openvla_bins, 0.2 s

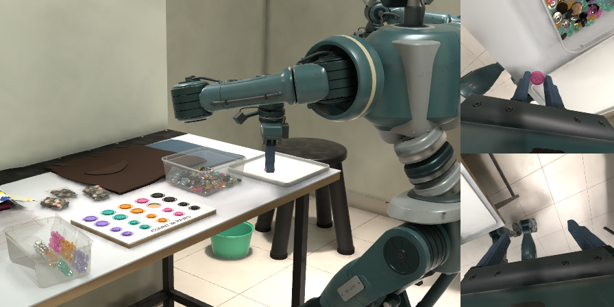R 416 -203 2024, -1 96 28, 78 -17 60, 110. L 103 32 1791, -1 96 29, -2 -29 96, 26. Base. Camera 602, 1 -96 -29

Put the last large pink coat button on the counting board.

128 128 128 128 128 128 255 109 137 97 127 145 132 50 128 128 128
